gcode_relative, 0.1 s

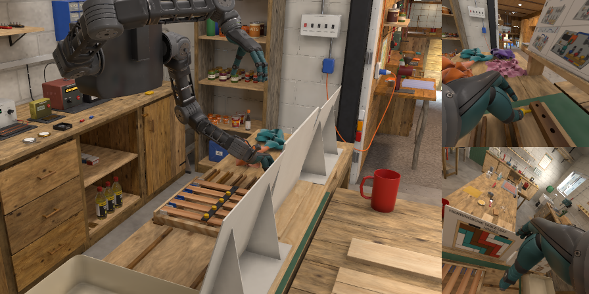R 592 9 590, 0 0 -100, 100 0 0, 96, tips 15 -12 123, 21 106 124, 4 106 125, -13 107 122. L 451 435 68, 58 23 -78, 27 -96 -8, 13, tips 15 -27 124, 15 -67 125, 6 -43 74, -10 -40 66. Base. Camera 1385 -1105 866, -59 73 -35, 77 63 2

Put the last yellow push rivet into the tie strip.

T2 G91 G1 X1.3 Y0.6 Z-5.2 A0.0 B0.0 C0.0 S12.6
